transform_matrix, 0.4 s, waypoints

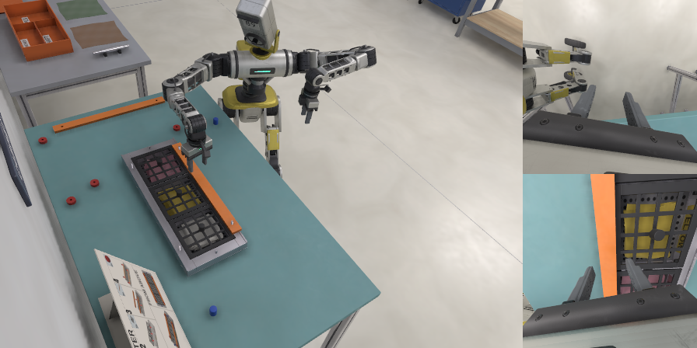R 558 -341 124, 0 0 -100, 52 -85 0, 56. L 329 164 142, 0 0 -100, 100 1 0, 50. Base. Camera 1661 -424 1267, -65 21 -73, 20 98 9
right matrix: 0.853 0.523 0.002 0.558 0.523 -0.853 0.002 -0.341 0.003 -0.001 -1.000 0.124; gripper: 0.056
left matrix: -0.006 1.000 0.002 0.329 1.000 0.006 -0.001 0.164 -0.001 0.002 -1.000 0.142; gripper: 0.050
base: 0.000 0.000 0.000

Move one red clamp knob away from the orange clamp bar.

right matrix: 0.695 0.719 0.010 0.481 0.713 -0.688 -0.134 -0.411 -0.089 0.100 -0.991 0.138
